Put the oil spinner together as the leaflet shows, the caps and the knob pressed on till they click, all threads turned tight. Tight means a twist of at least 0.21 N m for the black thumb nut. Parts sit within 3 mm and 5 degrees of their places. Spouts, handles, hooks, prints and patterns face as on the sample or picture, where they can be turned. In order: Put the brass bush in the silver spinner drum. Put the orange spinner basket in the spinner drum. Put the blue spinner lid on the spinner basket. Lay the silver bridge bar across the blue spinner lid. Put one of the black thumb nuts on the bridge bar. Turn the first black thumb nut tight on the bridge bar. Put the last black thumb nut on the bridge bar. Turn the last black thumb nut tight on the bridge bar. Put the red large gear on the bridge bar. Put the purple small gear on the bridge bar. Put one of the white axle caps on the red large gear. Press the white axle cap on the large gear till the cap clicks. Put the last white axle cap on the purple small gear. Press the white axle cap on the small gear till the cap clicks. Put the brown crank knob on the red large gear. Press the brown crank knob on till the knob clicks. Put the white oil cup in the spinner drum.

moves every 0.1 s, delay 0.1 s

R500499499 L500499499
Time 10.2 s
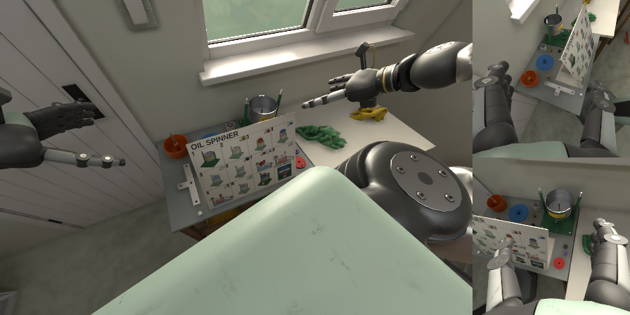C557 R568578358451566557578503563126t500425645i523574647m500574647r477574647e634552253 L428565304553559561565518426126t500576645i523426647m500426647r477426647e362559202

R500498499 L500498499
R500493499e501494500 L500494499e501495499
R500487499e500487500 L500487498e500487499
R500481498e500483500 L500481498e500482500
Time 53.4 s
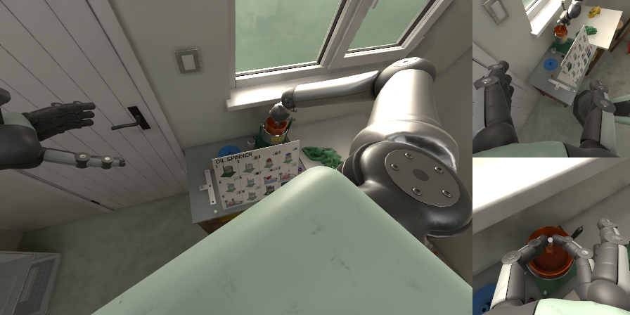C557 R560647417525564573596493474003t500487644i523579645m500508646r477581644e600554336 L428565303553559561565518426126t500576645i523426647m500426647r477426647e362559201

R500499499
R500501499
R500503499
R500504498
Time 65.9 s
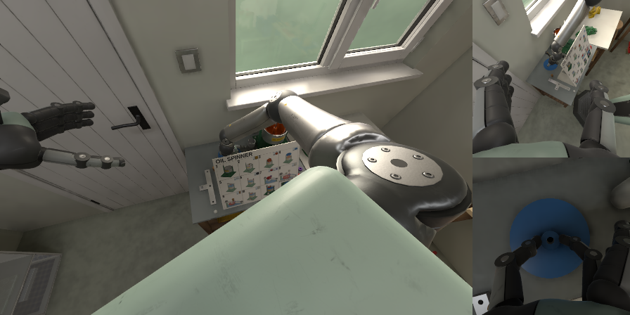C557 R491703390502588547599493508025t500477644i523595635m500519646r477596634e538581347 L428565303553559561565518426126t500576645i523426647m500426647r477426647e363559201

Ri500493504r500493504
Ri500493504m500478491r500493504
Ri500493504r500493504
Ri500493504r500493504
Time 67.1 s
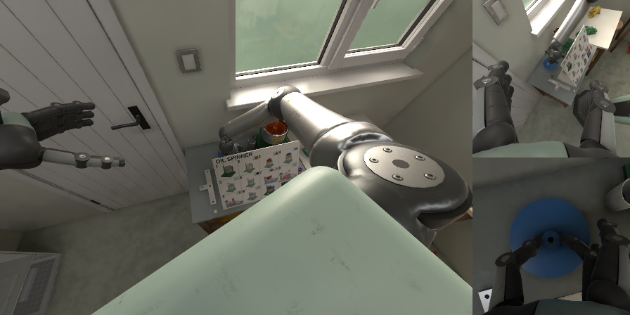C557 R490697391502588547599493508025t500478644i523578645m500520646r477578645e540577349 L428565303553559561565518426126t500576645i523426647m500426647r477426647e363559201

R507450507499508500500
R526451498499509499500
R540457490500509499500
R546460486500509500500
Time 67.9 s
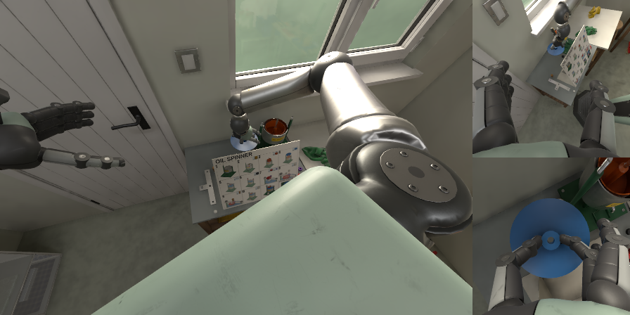C557 R514660387514588545598493483025t500478644i523578645m500520646r477578645e566556351 L428565303553559561565518426126t500576645i523426647m500426647r477426647e362559201

R554474501500506499500e547487485
R557478509500503500500e552489479
R553484515500502500500
R546490518
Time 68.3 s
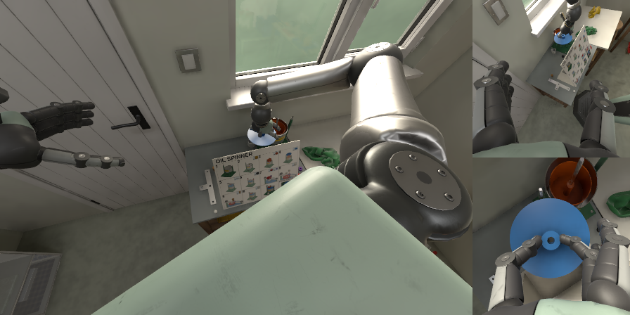C557 R537648387518588544596493474025t500478644i523578645m500520646r477578645e588549344 L428564303553559561565518426126t500576645i523426647m500426647r477426647e363559201

R535494518
R525496514
R512497507
R503498501
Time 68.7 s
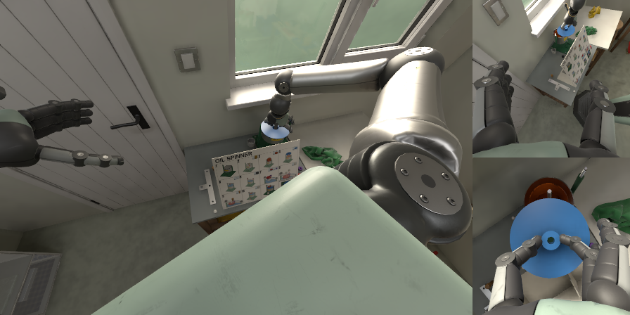C557 R553645395518588543596493474025t500478644i523578645m500520646r477578645e600549336 L428564304553559561565518426126t500576645i523426647m500426647r477426647e362559202

hold
hold
hold
hold
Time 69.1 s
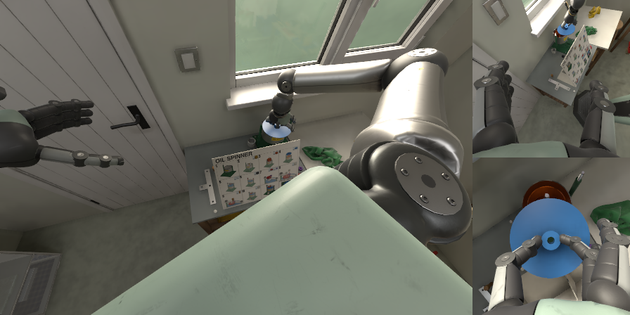C557 R553645396519588544596493474025t500478644i523578645m500520646r477578645e600549336 L428564303553559561565518426126t500576645i523426647m500426647r477426647e362559202

hold
R500499498
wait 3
R502499508
R504499517
R506499525
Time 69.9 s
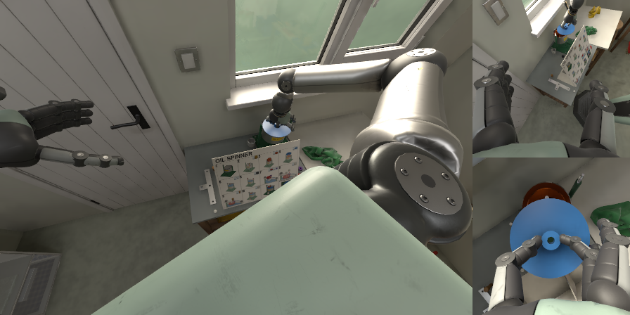C557 R554645398519588544596493474025t500478644i523578645m500520646r477578645e600549336 L428564303553559561565518426126t500576645i523426647m500426647r477426647e362559202

R507499528499500500500
R507499527
R506499523
R505499518
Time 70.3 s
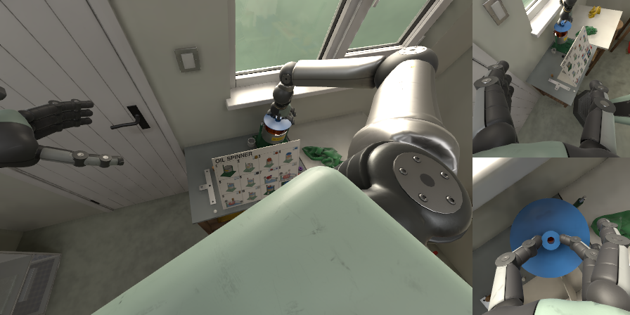C557 R557645411519589542596492474025t500478644i523578645m500520646r477578645e596549338 L428564303553559561565518426126t500576645i523426647m500426647r477426647e362559201

R504500515
R503500510
R501499505
hold
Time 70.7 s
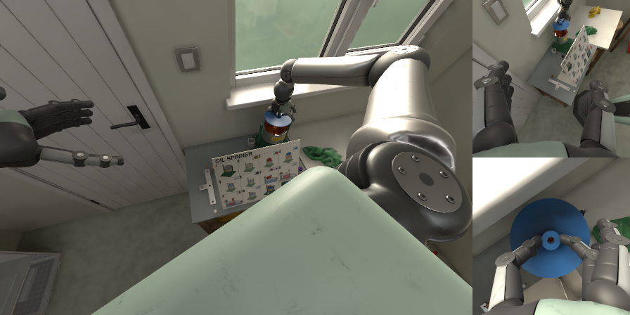C557 R559646416519589543596492474025t500478644i523578645m500520646r477578645e595549340 L428564303553559561565518426126t500576645i523426647m500426647r477426647e362558201

hold
hold
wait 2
R501498500
R502499500
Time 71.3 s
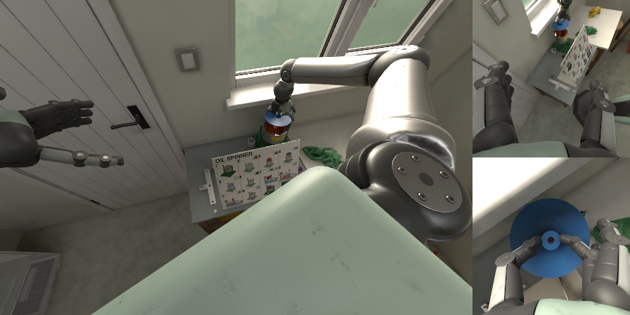C557 R558646416519588543596492474025t500478644i523578645m500520646r477578645e594549340 L428564303553559561565518426126t500576645i523426647m500426647r477426647e362559201

R501499501
R501499501
R500501500
R500503499
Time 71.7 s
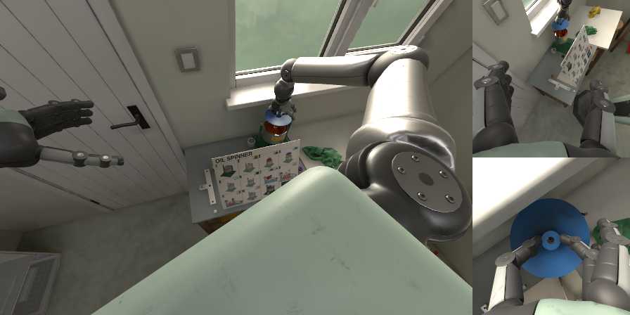C557 R559646417519588543596492474025t500478644i523578645m500520646r477578645e594549340 L428564303553559561565518426126t500576645i523426647m500426647r477426647e362559201

R500504498
R500504498
R500504498
R500504499
